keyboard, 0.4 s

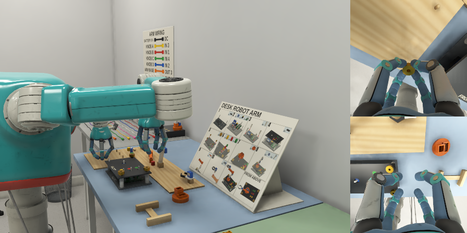R -77 308 1052, 2 100 1, -36 2 -93, 35, tips 0 -24 123, 24 0 123, 0 24 123, -24 0 123. L -299 408 1285, 0 100 1, 97 0 24, 16, tips 0 14 123, 14 0 123, 0 -15 123, -15 0 123. Base. Camera 450, 0 19 98, 100 1 0

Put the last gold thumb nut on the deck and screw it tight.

L> d30 r38 s47 q7 x15
